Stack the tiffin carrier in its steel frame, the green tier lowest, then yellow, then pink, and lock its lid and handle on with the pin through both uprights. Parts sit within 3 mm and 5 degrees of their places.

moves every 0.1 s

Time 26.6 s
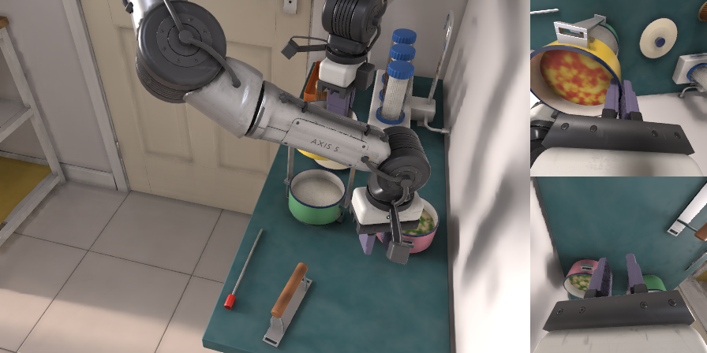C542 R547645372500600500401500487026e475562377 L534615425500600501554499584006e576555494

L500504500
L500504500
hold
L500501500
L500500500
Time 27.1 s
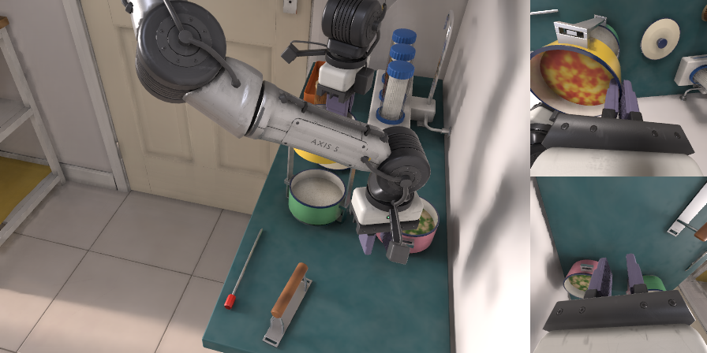C542 R547645372500600500401500487026e475562377 L534617425499600500554500584006e575556494

hold
hold
L500505500
L500512500
L500522500
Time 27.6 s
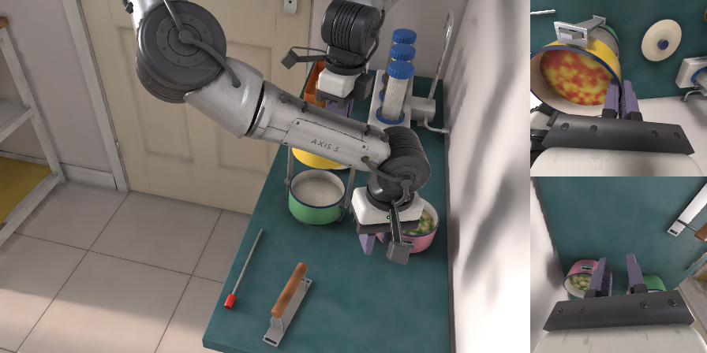C542 R547645372500600500401500487026e475562377 L534621425499600501554500584006e574557494

L501529500
L500534500
L500535500
L500532500
L500527500
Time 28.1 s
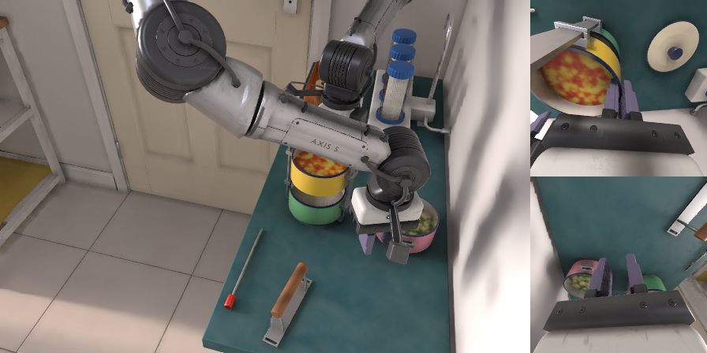C542 R547645372500600500401500487026e475562377 L534638425499600501554500584006e568563494

L500518500
L500512500
L501508500
L500506500
L500503500
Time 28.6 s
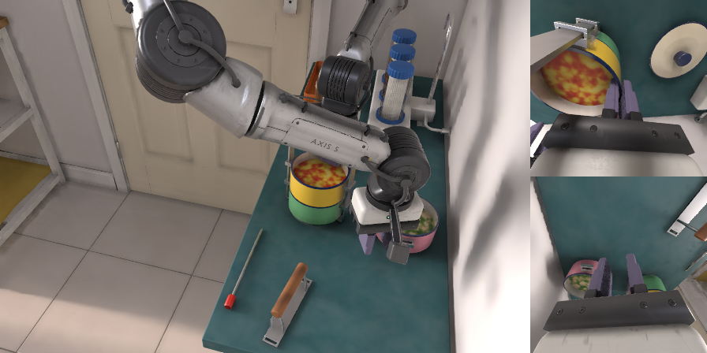C542 R547645372500600500401500487026e475562377 L534644425499600500554500584006e564565494

hold
hold
L500501500501500500515
L500501500501500500514
hold
hold
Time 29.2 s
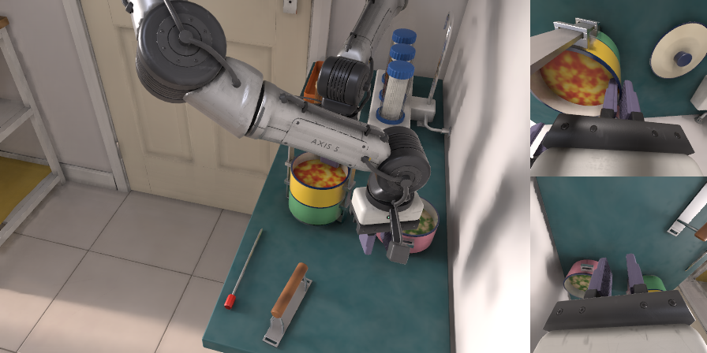C542 R547645372500600500401500487026e475562377 L534644425499600501554500584013e564565494

L500500500500500500500
hold
hold
hold
R501499504 L500495500500500500528
R503497509 L500489501500499500500
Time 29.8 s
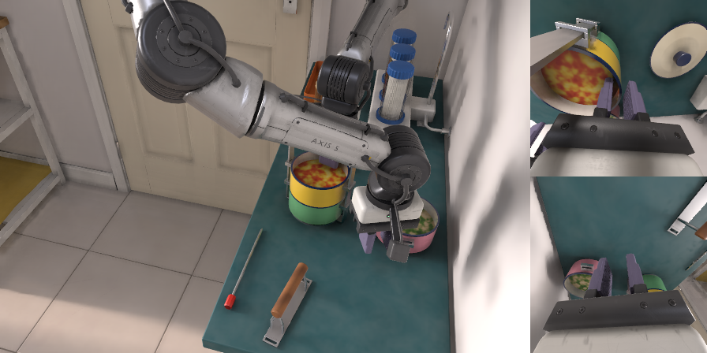C542 R548644373500600500401500487026e475562377 L534643425499600500554500584020e564565494

R507495518500499500500 L501481503500497500500
R510494525 L502477507500494500500
R513493534500498500500 L504478512500488500500
R513494538500498500500 L505485516500484500500
R513497536 L504493518500482500500
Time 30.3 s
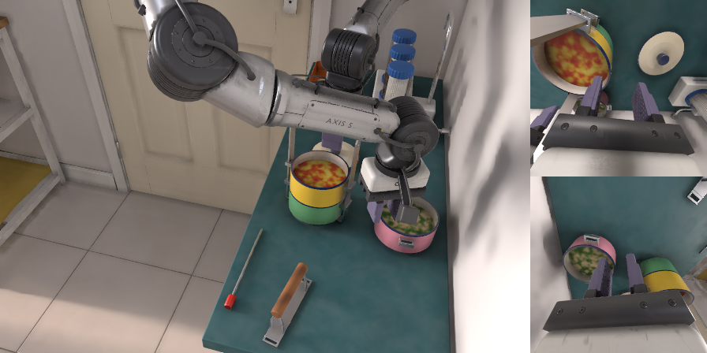C542 R553641388500600500401500484026e478564381 L536633430499600500537500593048e570564500

R510501529500499500500 L504500519501482500500
R506506518 L504504519500481500500
R503511509 L504506518500481500500
R501511503 L505508519500482500500
R500507500 L505509519500482500500
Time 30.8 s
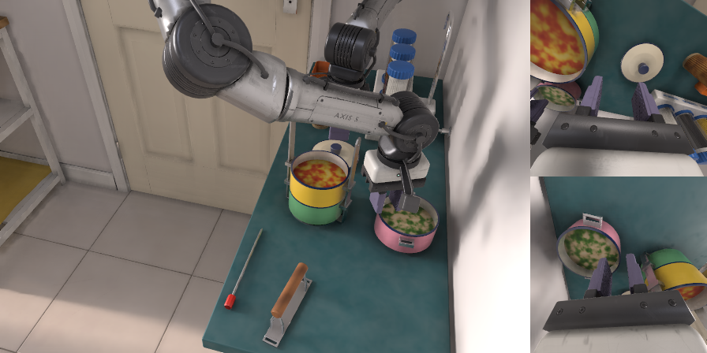C542 R556645395500600500401500483026e482566386 L538636440499600500504500600048e571567511

R500504499 L505510519500482499500
L504511518500481500500
L505512518500481500500
L505512519500482500500
L505514518500482500500
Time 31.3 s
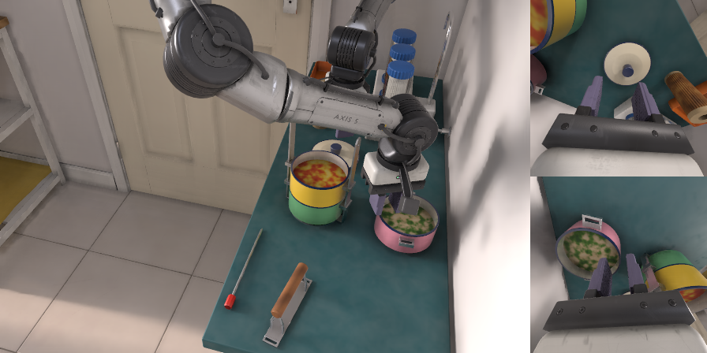C542 R556646395500600500401500483026e482566387 L541642450500600500471500596048e569571522

L504516517500483500500
L503518512500488500500
L501517507500493499500
L500513503
L500508501500499500500
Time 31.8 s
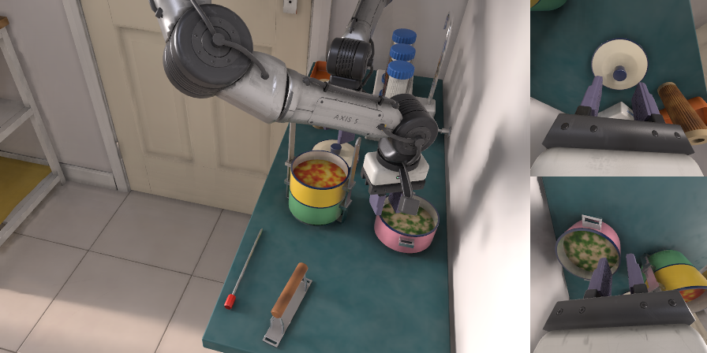C542 R556646395500600500401500483026e482566387 L542650455500600500456500590048e566575527

L501505500
hold
hold
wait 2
R500503500
R500507500
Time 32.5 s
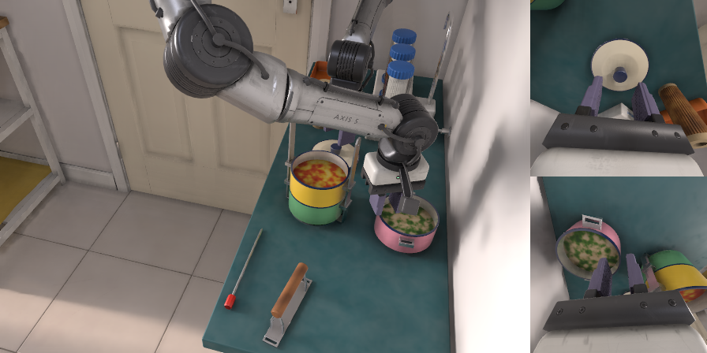C542 R556646395500600500401500483026e482566387 L542651454500600500456500590048e565575527

R499513500
R499517500
R499519500
R500519501
R501514500
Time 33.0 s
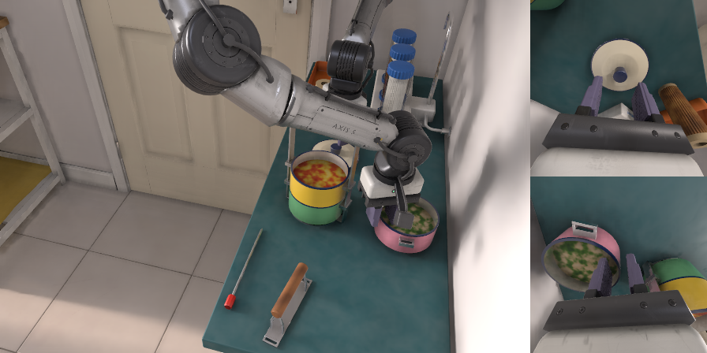C542 R555655395500600500401500483026e485568392 L542651454500600500456500590048e565575527

R501509500
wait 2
R500500500
hold
R500500500500500500474
R500500500
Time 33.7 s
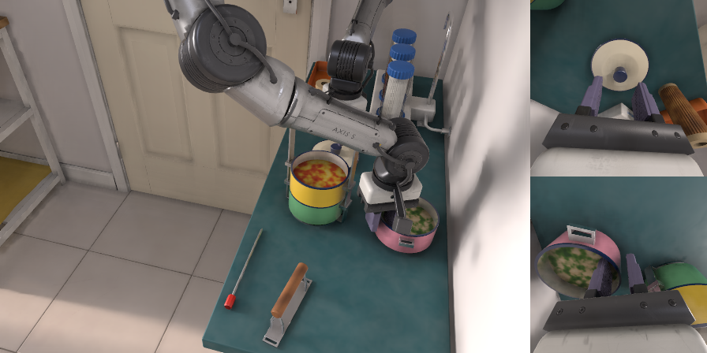C542 R556657395500600500401500483026e486569393 L542651454500600500456500590048e565575527

hold
hold
hold
hold
hold
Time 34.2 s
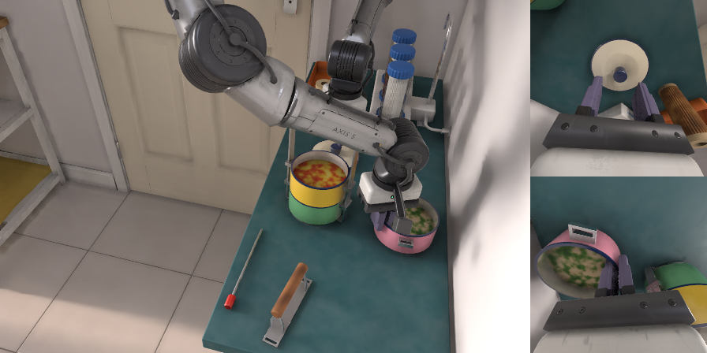C542 R556657395500600500401500483006e486569393 L542651454500600500456500590048e565575527

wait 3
R500494500
R500486500
R501473499
R501462499
R501452499
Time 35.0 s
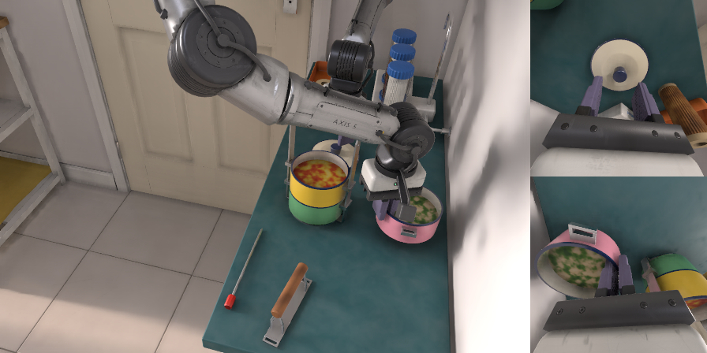C542 R555648395499600499401499483006e482567388 L542651455500600500456500590048e565575527

R501446500
R501443500 L500501500
R500442500501499499500
R497443501501495499500 L500500500
R493446501500491500500
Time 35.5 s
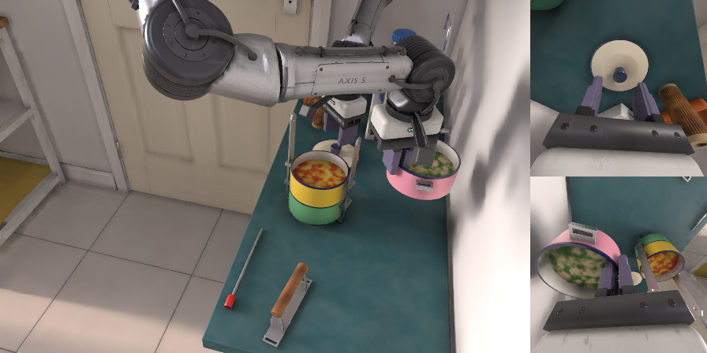C542 R555622395500600500402500482006e477559376 L542651455500600500456500590048e565575527

R489455503500486500500
R486465504500483500500
R484476504501481500500
R485483504501480500500
R485489504500480500500
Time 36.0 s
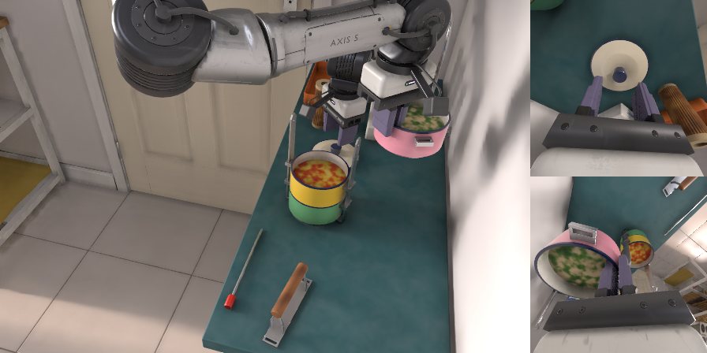C542 R548603397500600500412500452006e472552367 L542651454500600500456500590048e565575527

R485492505500480500500
R485495504500480500500
R484497504500480499500
R484499504501480499500
R484500504501481500500
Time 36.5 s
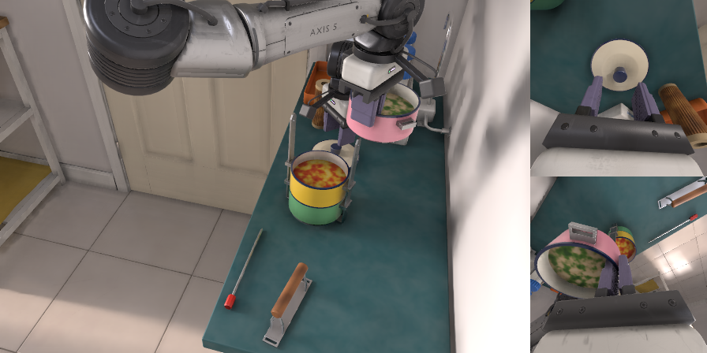C542 R539601399500600499435500424006e466549363 L542651455500600500456500590048e565575527

R485500504501481500500
R485501504500480500500
R485502504500480500500
R484503504500481500500
R484505505501481499500
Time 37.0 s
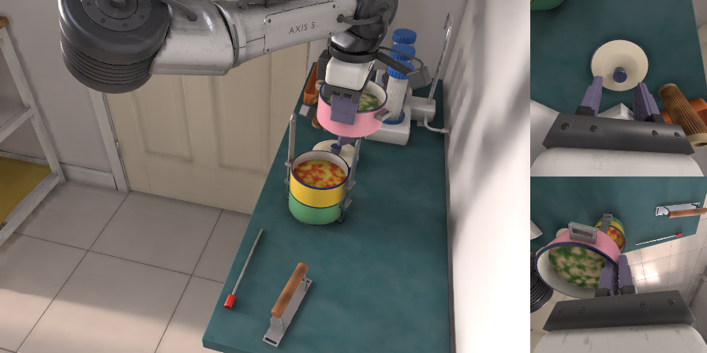C542 R531602401500600499466499406006e462547361 L542651455500600500456500590048e565575527

R485509504501482500500
R490514503501487500500
R494517502501492500500
R498515501
R499509500
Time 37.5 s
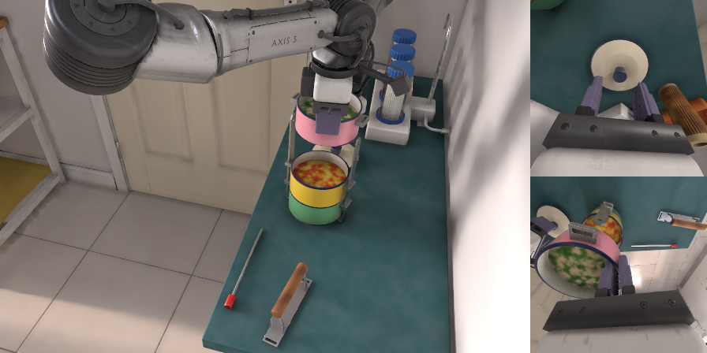C542 R526609403500600500486500401006e458548361 L542651455500600500456500590048e565575527

R501504500
R500502500
hold
hold
hold
R500500499
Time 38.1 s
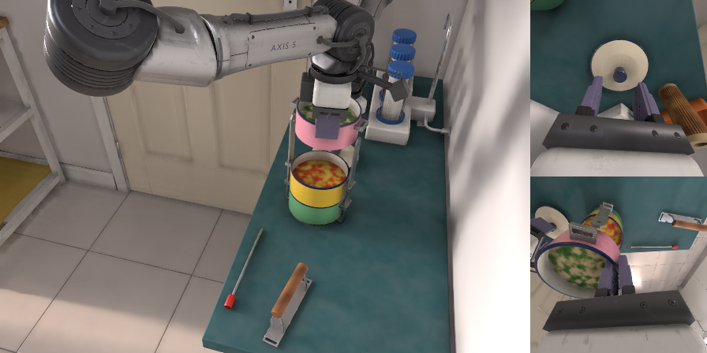C542 R526611403500600500486500401006e458548361 L542651454500600500456500590048e565575527

R499501498
R499503497
R498504498
R498504498
R498503497
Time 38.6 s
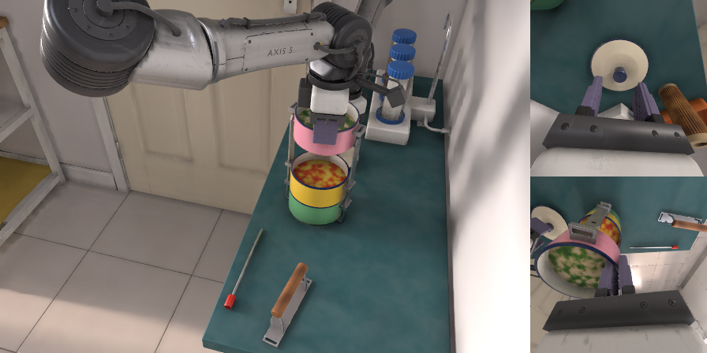C542 R525613402500600500486500401006e457548361 L542651455500600500456500590048e565575527

R499503497
R499504498
R499505499
R500505500
R500504500
